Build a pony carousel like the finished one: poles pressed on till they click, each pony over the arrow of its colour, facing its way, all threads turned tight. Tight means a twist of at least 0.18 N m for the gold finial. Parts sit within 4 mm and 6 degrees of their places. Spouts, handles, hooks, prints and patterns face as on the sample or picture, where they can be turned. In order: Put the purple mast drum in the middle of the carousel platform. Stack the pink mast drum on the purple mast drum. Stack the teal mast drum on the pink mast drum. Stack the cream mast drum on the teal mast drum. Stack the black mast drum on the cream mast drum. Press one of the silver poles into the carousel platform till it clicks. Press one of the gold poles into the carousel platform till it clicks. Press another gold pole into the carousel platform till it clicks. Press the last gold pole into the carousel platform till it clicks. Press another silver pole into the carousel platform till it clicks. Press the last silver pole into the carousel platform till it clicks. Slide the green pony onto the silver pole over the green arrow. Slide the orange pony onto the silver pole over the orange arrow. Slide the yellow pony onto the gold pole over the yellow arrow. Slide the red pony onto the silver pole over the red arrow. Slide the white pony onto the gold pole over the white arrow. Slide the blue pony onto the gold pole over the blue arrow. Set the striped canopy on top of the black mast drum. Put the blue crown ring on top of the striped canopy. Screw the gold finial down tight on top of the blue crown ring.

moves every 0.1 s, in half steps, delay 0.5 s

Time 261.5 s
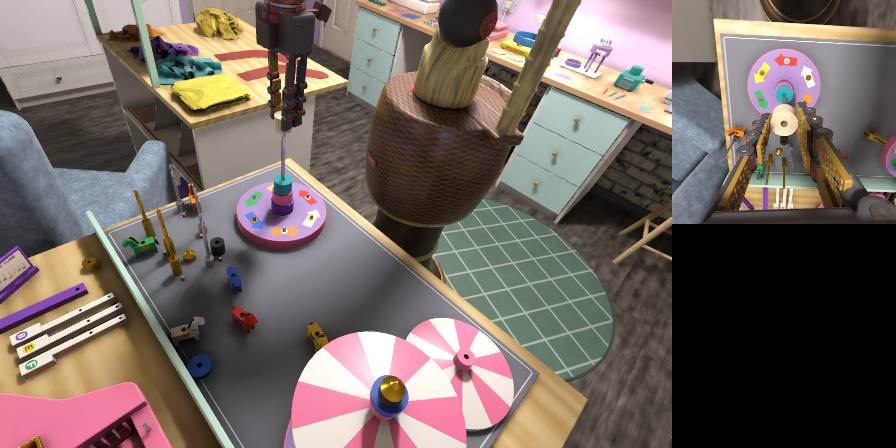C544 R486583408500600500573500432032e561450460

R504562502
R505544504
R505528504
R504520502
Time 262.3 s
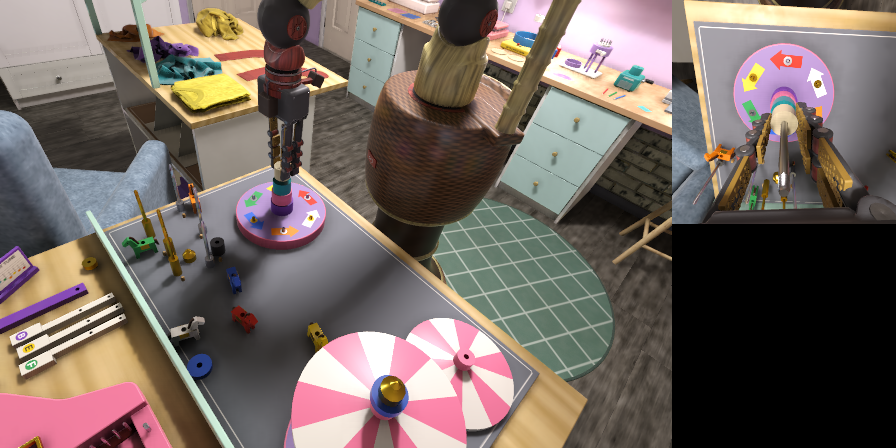C544 R486613408500600500573500432032e546461449

hold
hold
hold
hold
R502502503500500500515
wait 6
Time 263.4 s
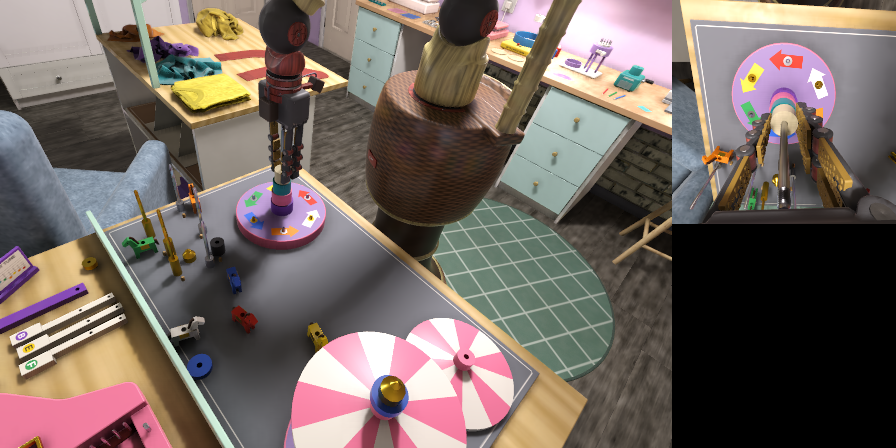C544 R486614408500600499573500432032e545462449

hold
R504488502
R501464502
R501432502500500500495
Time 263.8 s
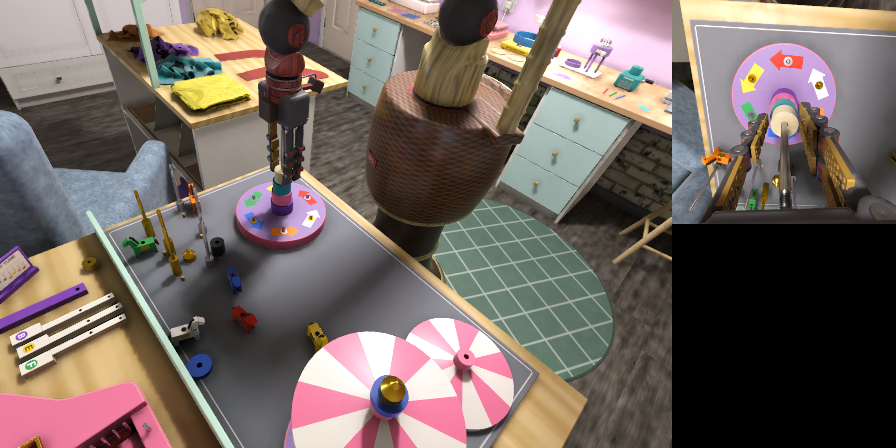C544 R486615408500600500573500432042e545462449

R501400502
R499380498500498500500
R490374490500492500500
R476382476502480499500
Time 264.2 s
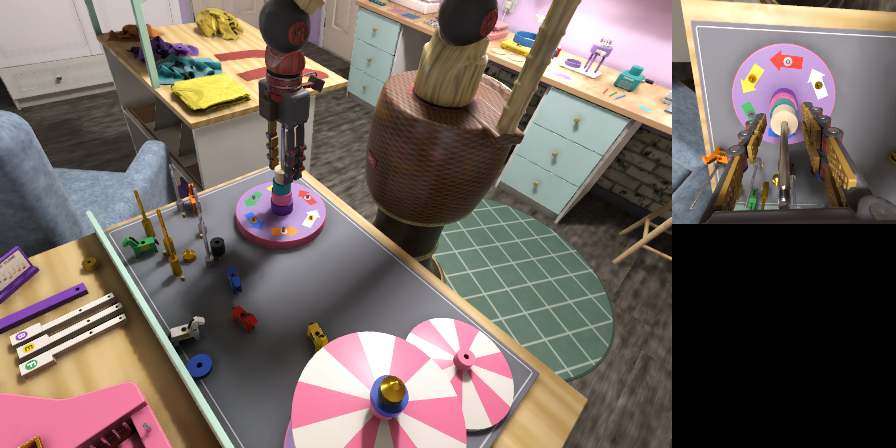C544 R486613408500600500573500432047e545462449

R452400453502462499500
R433428435502446499500
R418464421502434499500
R416498417500430500500
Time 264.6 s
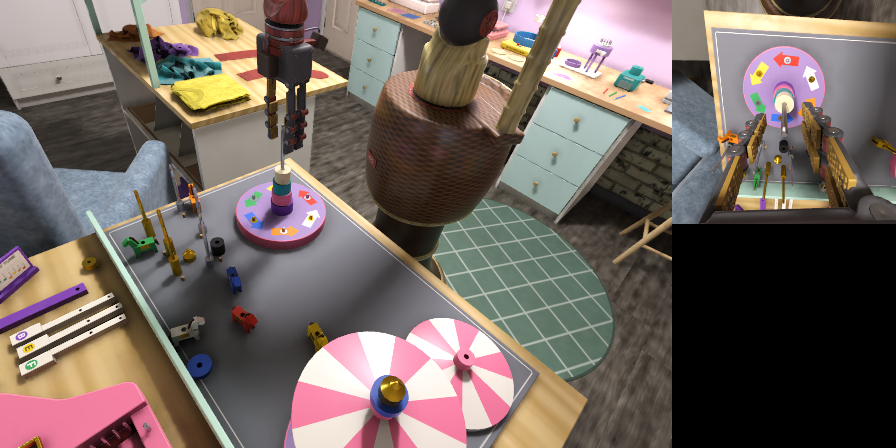C544 R486591407499600499574500433047e555453456

R423530424498434501500
R438554439498446501500
R456576455498460501500
R472590471498472501500
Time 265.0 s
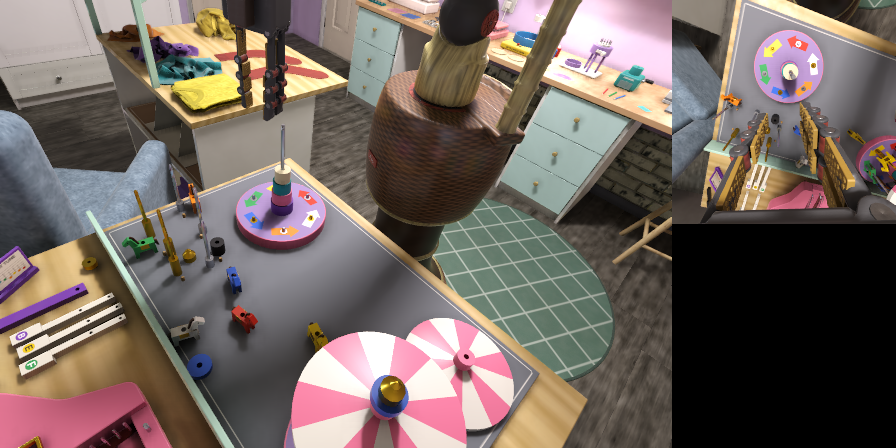C544 R475572396500600500591500459042e556451456

R488596486498484501500
R497596495
R500596500
R502596503
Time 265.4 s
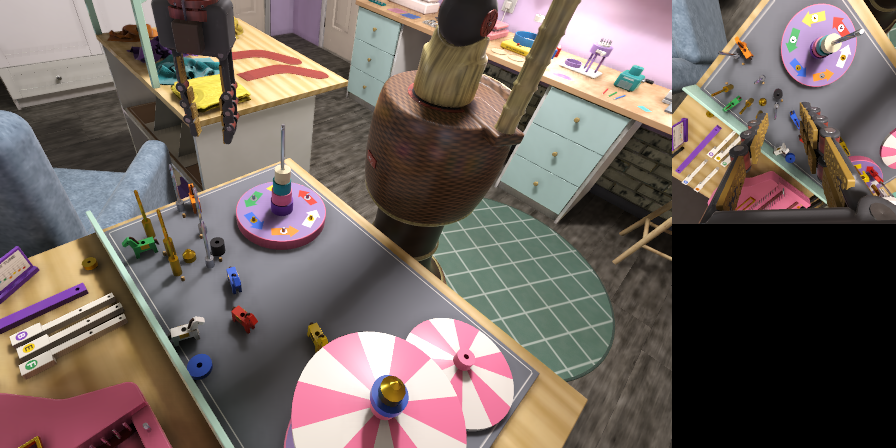C544 R460577382501600501600499498042e540460443

R502594503
R504592502
R504588502
R504576502
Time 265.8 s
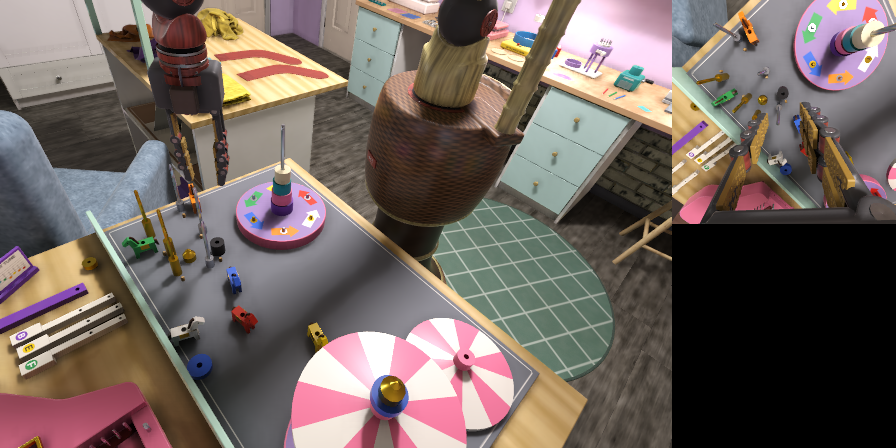C544 R456599377501600501599499512042e531471435

R502558503
R502540503
R502526503
R504514502
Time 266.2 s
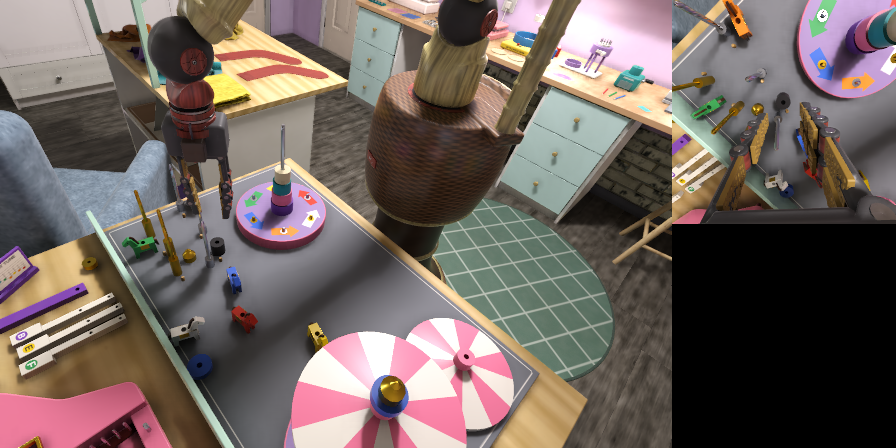C544 R455619377501600500599499512042e525480431

R501504502
hold
R501500502
hold
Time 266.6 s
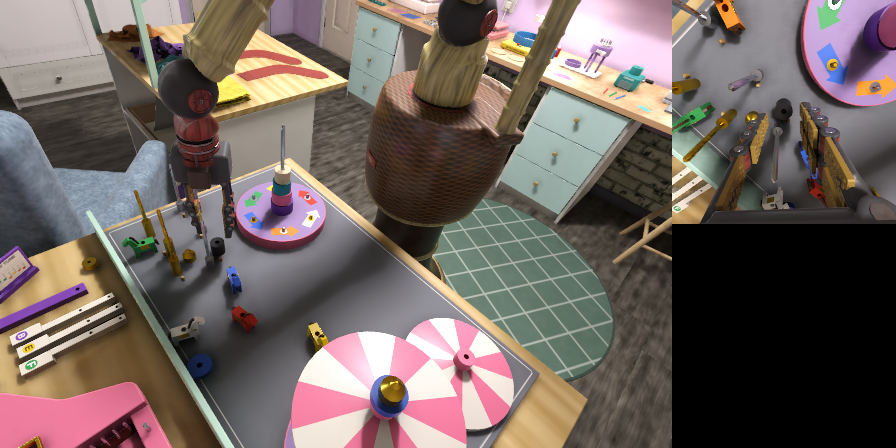C544 R455630377501600500599499512042e521488428

R503506501
R503524501
R503540501
R501542502
R501530502498498501480
R502520503
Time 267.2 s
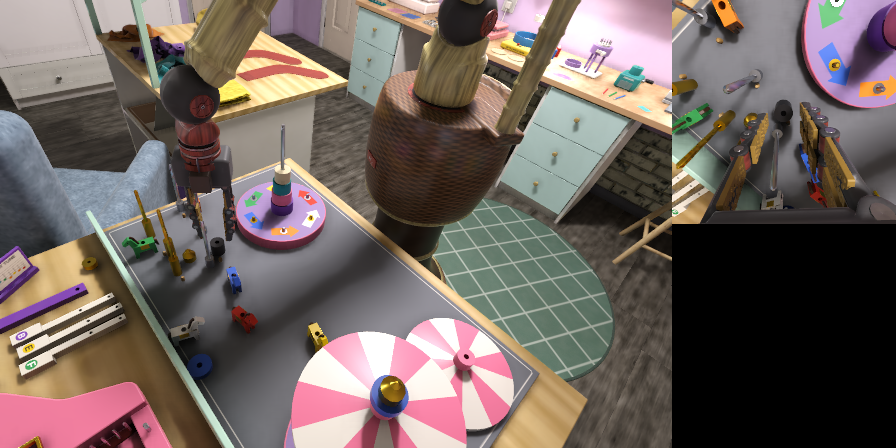C544 R455632377500600500599500512042e521489427

R501510502
hold
R503500501
hold
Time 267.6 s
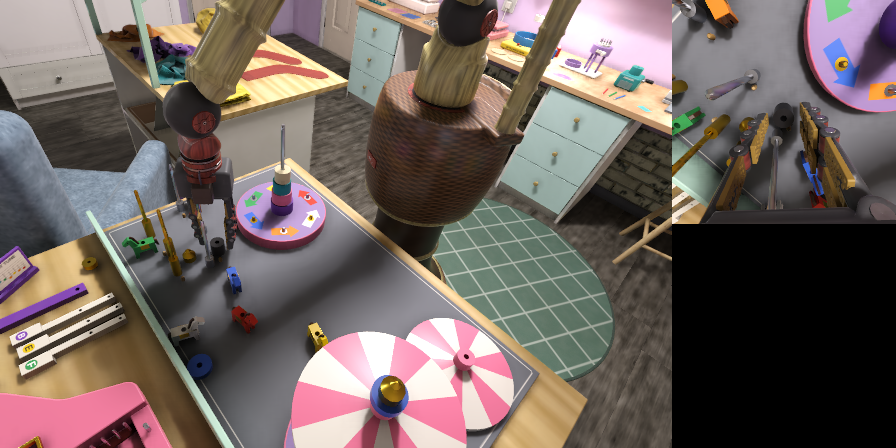C544 R455639377501600500599499512042e519494425

hold
hold
hold
R501474502500500500494
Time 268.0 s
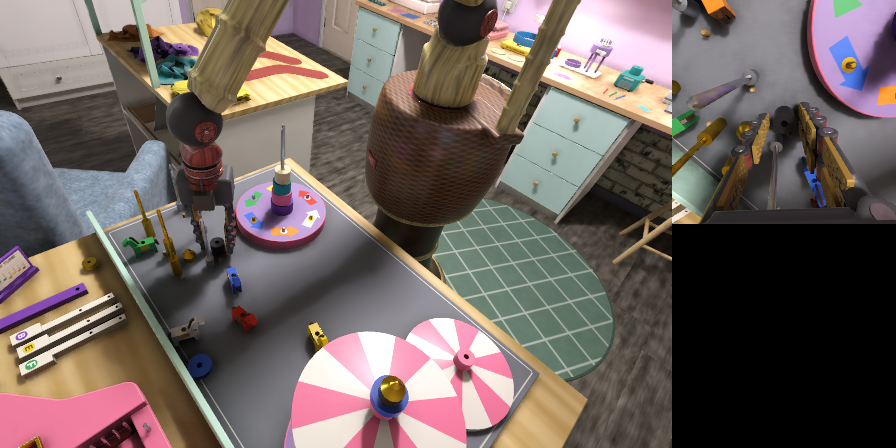C544 R455642377500600500599500512036e518496425

R501444502
R501408502
R502388503
R501376502
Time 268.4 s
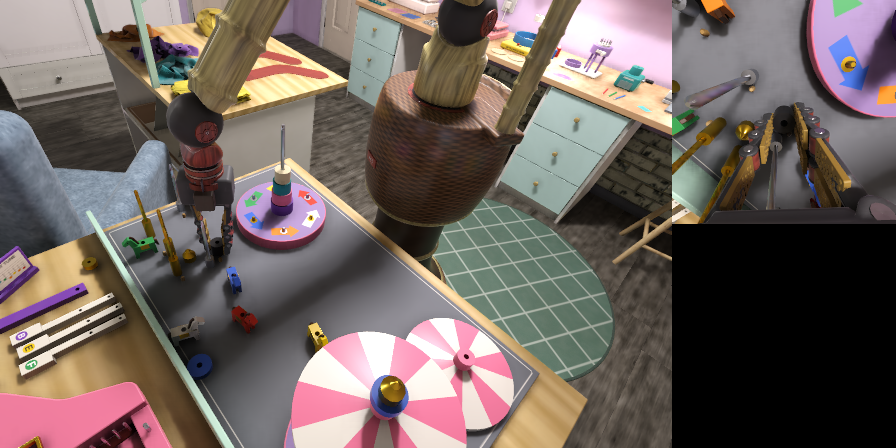C544 R455642377500600500599500512027e518496425

R505376504
R512376511
R525380522
R543390538
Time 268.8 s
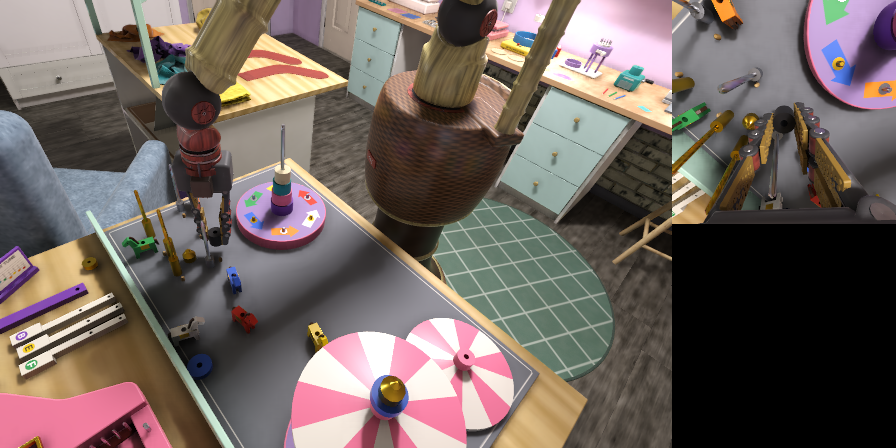C544 R455632377500600499599500513027e521488427

R562406554
R576428567
R582450572
R577466566
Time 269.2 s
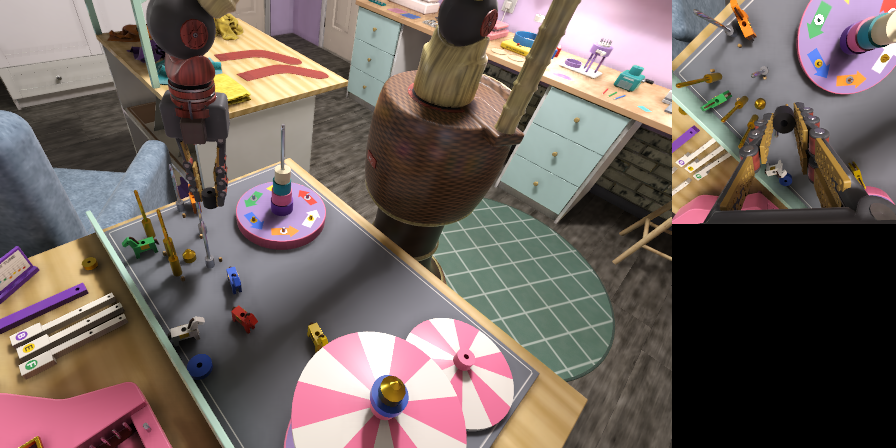C544 R457605378500600499599500513026e530474434

R565476555
R547484540
R532490529
R521494520
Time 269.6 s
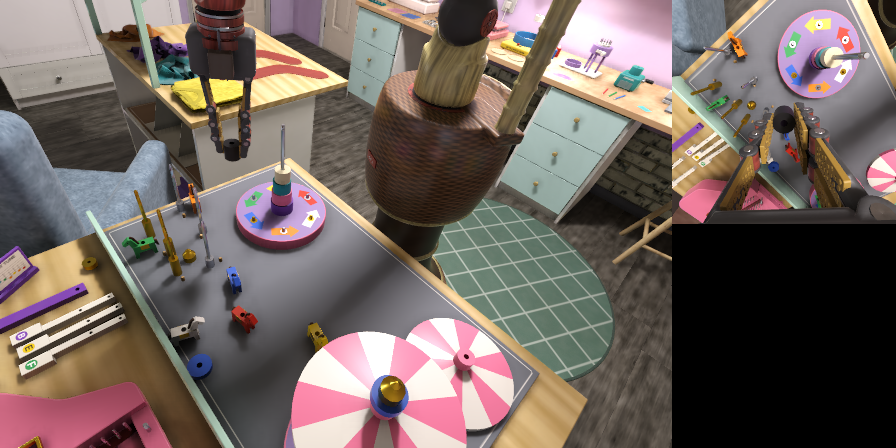C544 R468585388499600499599501513026e545458446

R515494514
R508496509
hold
hold
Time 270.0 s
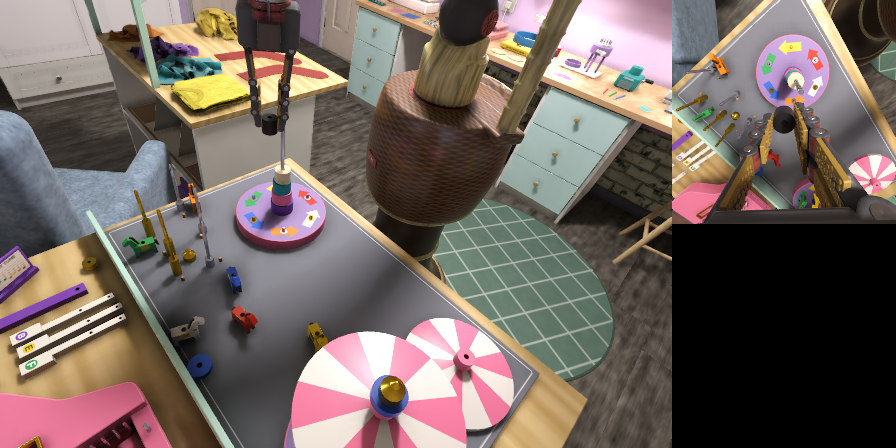C544 R481580399499600499599501513026e557451456

hold
R507500514
R511500526
R512502528
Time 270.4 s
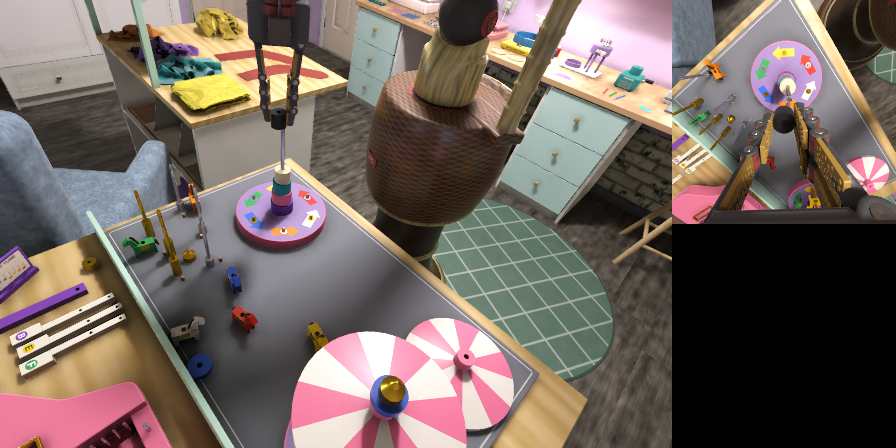C544 R485578402500600500599500513026e560450458

R509508520
R505518511
R503522505
R501516502
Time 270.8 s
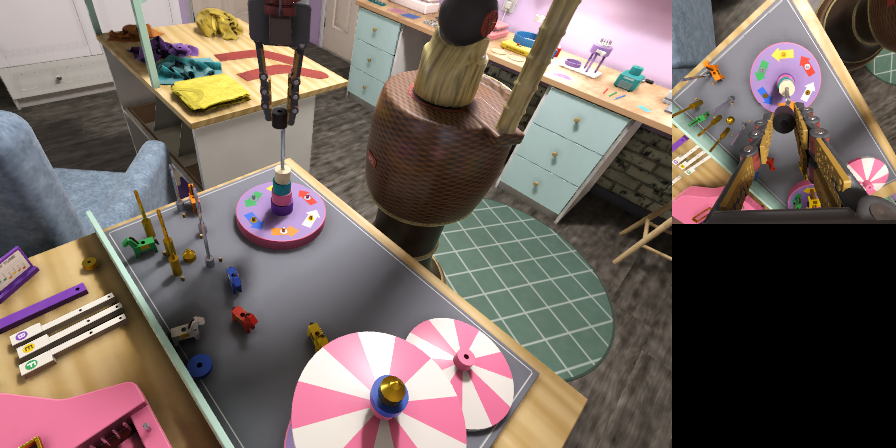C544 R485579403500600500599500513026e560449459

hold
hold
R505498504
hold
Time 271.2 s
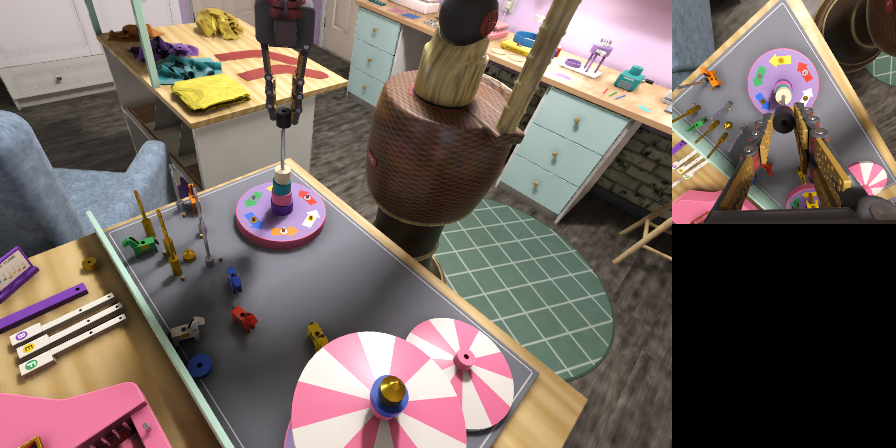C544 R487581408500600500599500512026e561449460

hold
R501520502
R501544502
R503564501
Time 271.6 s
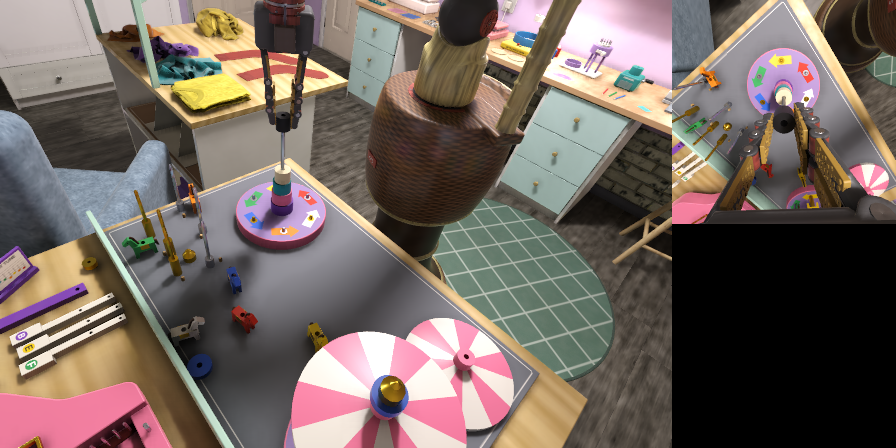C544 R486583407500600500599500513026e560450460

R503572501
R504570502
R504560502
R504544502
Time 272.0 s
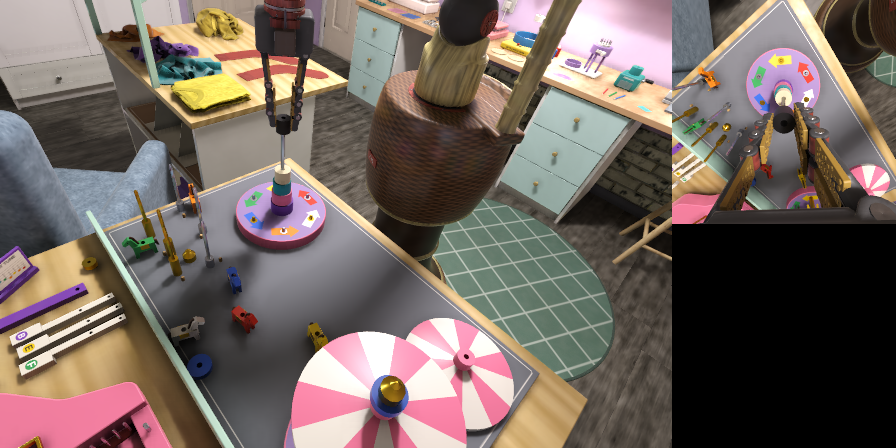C544 R486584407500600500599500513026e559450459

R504530502
R502520503
R502514503
R502508503
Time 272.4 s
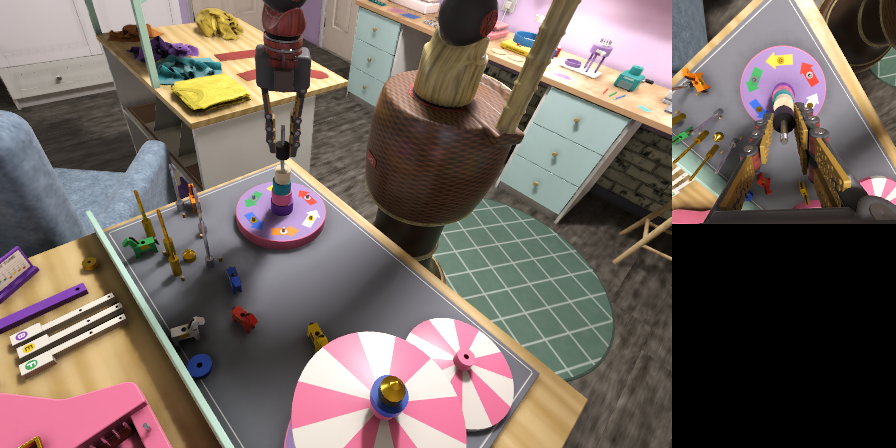C544 R486600407501600500599499512026e552455454

hold
hold
R502502503
hold
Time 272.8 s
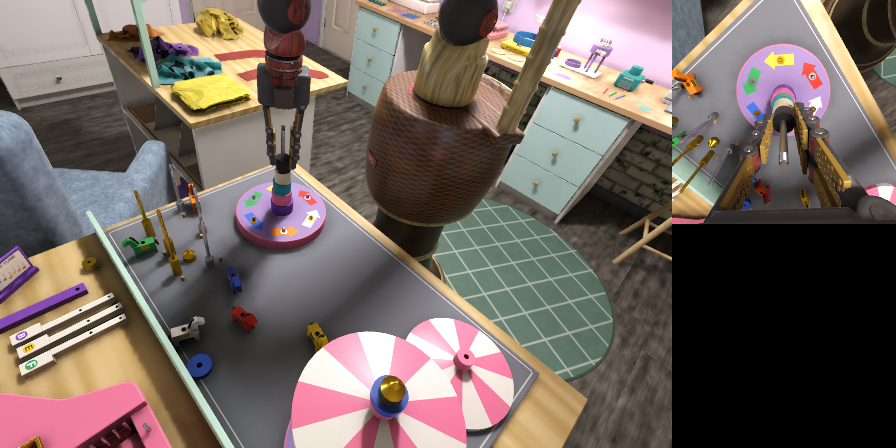C544 R486607407500600500599500513026e549458451

hold
hold
R502502503500500500515
hold
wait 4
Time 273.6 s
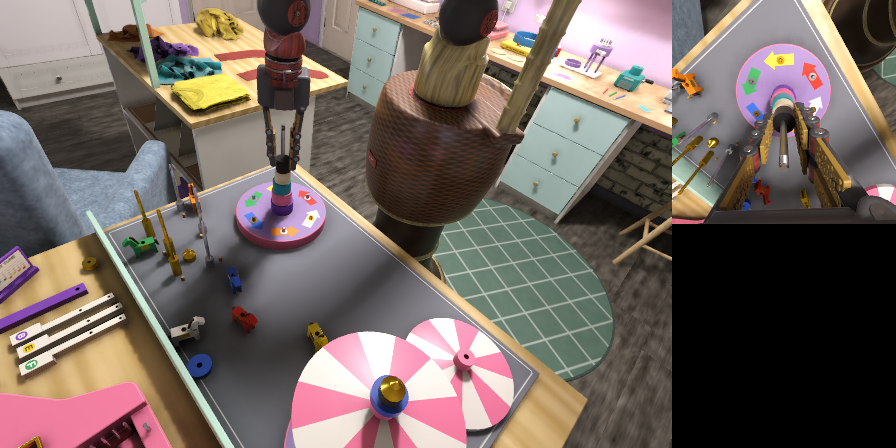C544 R486607407500600500599500513026e548459451

R504488502
R503464501
R503434501501502502489
R501404502
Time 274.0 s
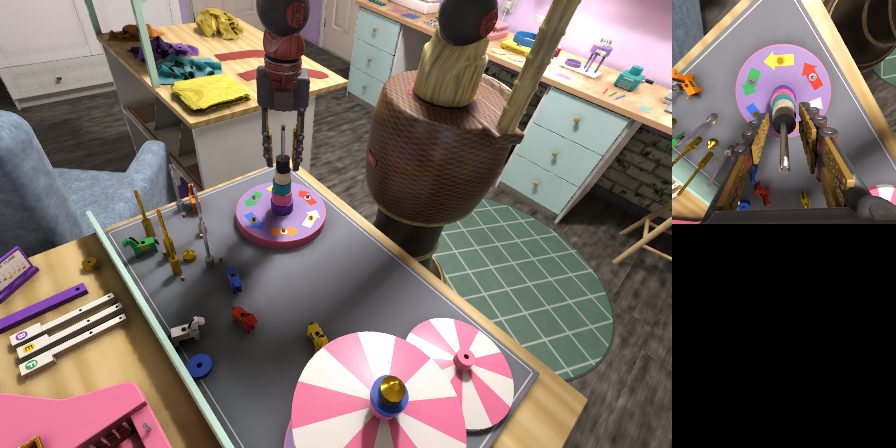C544 R486608407501600500599499513040e548459451

R497384499500500500500
R488378496
R470384489
R444400478
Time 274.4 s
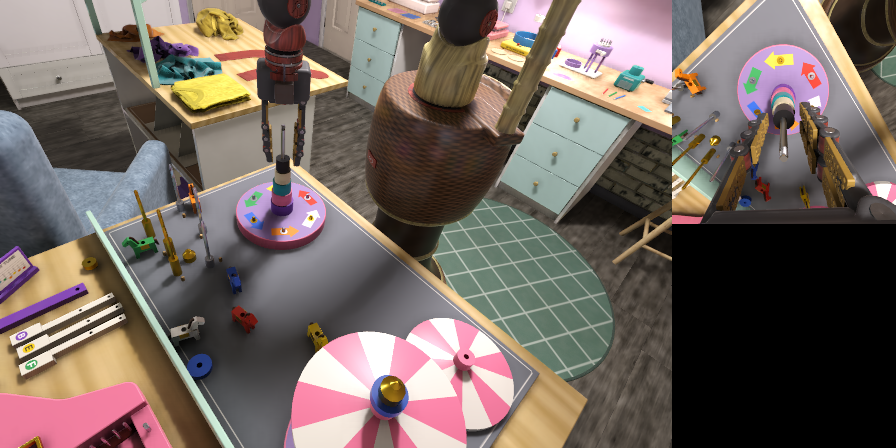C544 R486602407500600500599500512042e550457452

R418424467
R401456459
R392488456
R395516458
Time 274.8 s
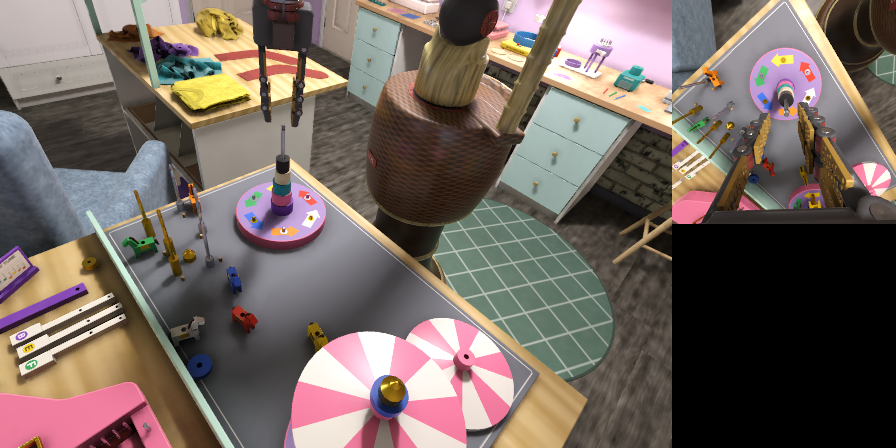C544 R485578407499600499599501512033e560449460

R407540465
R428564474
R449580482
R470590489
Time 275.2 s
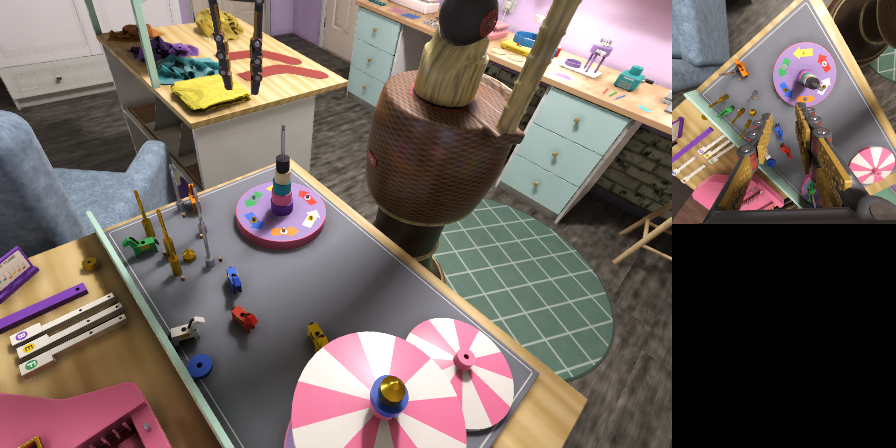C544 R466564399500600500599500512031e554450457

R485594496
R496594501
R501592502
R504588502
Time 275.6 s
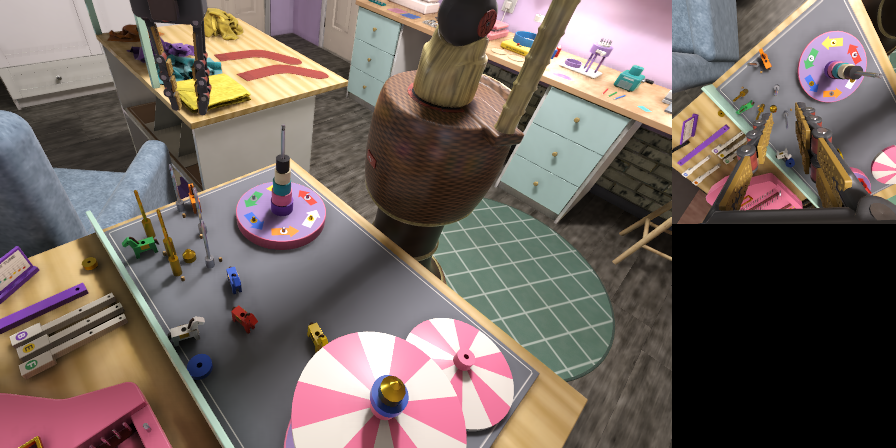C544 R448573391501600501599499512031e537460447

R502576503
R502556503
R502534503
R505522504
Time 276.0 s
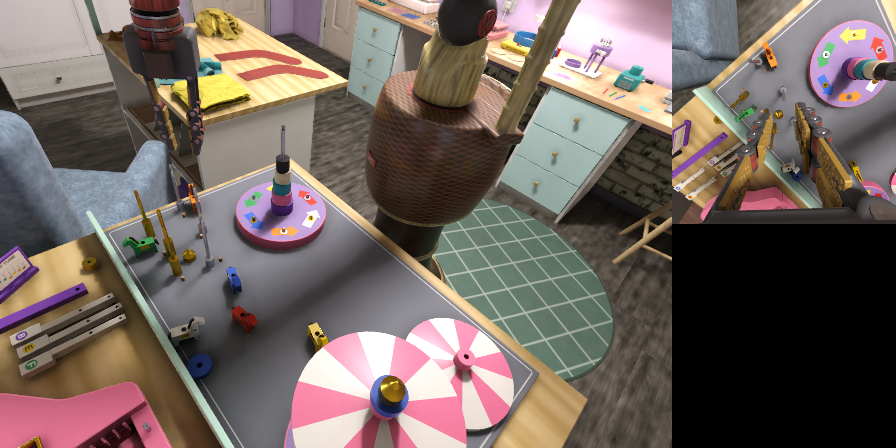C544 R444590389501600500599499512031e528469442

R504514502
R501506502
hold
hold
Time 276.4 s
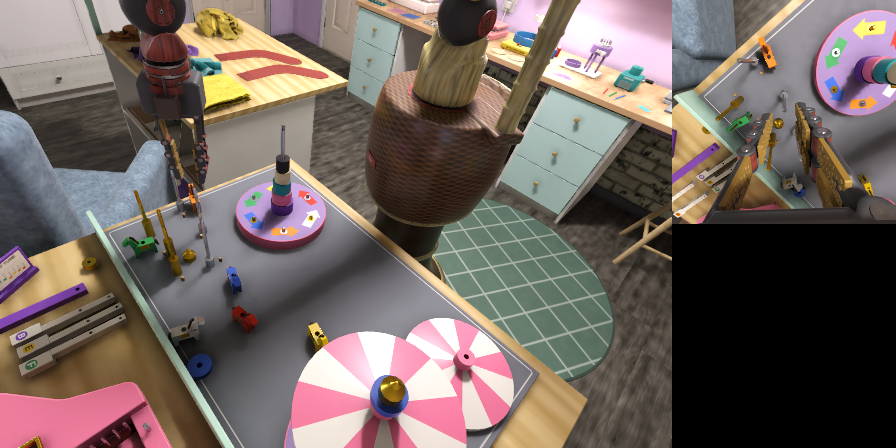C544 R444607389500600500599500512031e523476439

R502526503
R502554503
R502584503
R501592502
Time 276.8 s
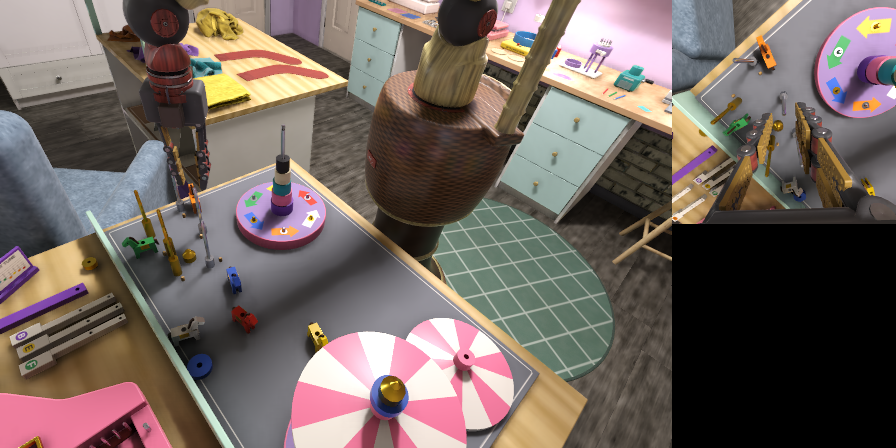C544 R444610389500600500599500512031e522478438

R504594502
R502584503
R502562503
R502542503498500501470
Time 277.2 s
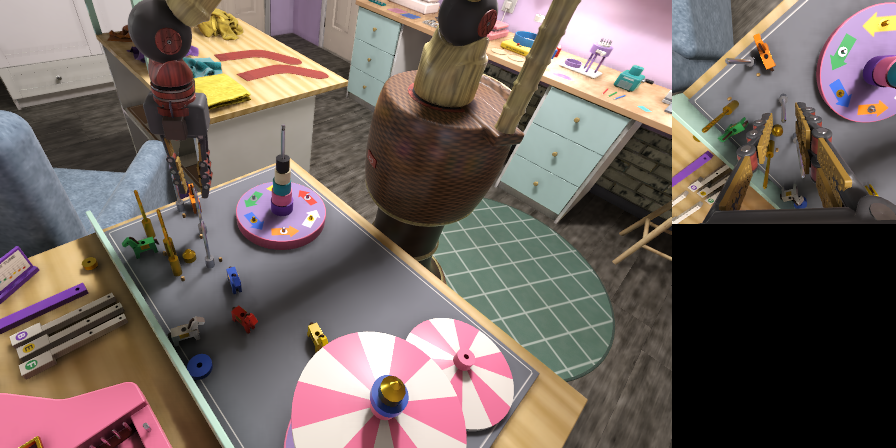C544 R444618389500600500599500512031e520481437

R504526502
R505516504
R502506503
R501502502
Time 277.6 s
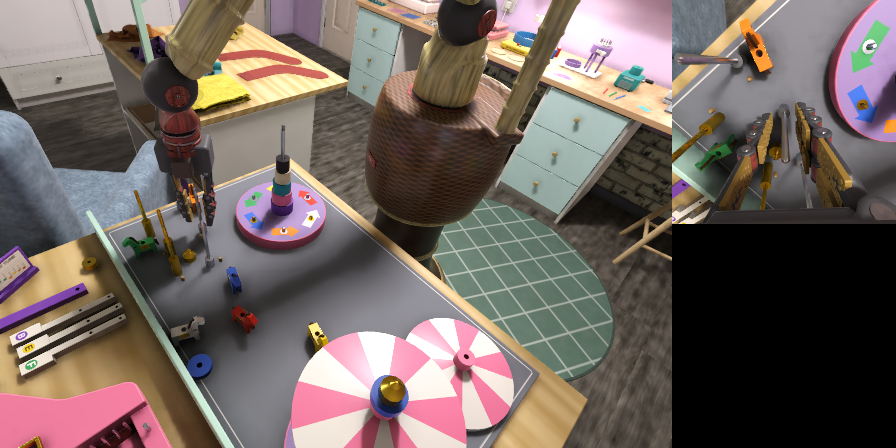C544 R444637389501600500599499512031e514492433

hold
hold
hold
hold
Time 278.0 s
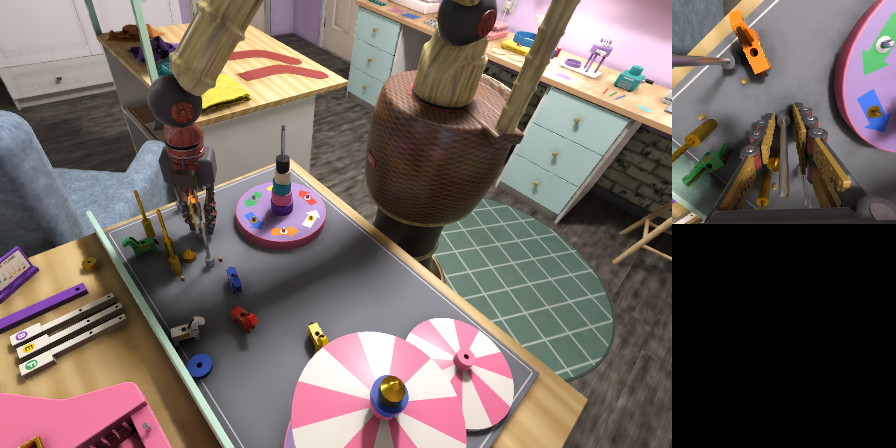C544 R444642389500600500599500512020e512496432

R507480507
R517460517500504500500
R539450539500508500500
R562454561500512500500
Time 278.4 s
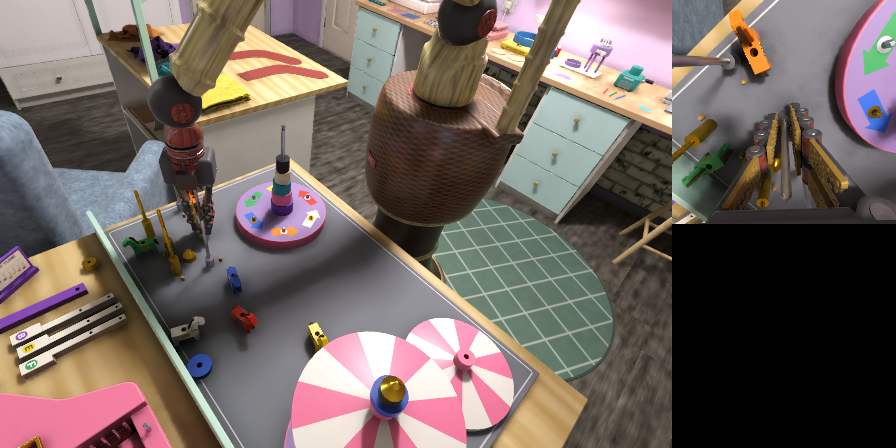C544 R444642389500600500599500512015e512497432

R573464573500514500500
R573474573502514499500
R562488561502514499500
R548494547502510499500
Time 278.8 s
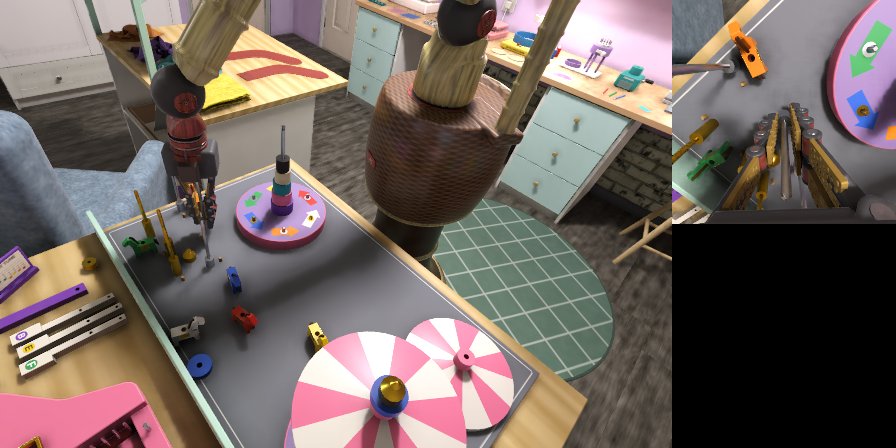C544 R446637392500600500599500510016e514493433

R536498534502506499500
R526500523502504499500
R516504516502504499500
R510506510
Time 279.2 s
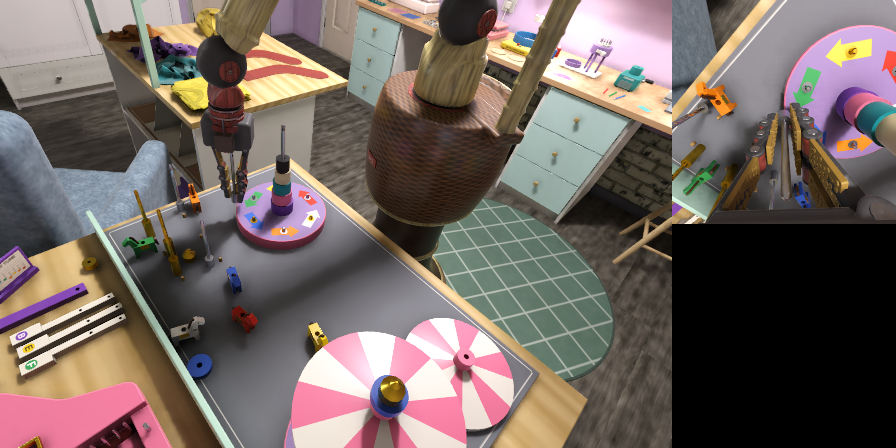C544 R461630407499600499600501500016e523479442

hold
R502502503
hold
hold
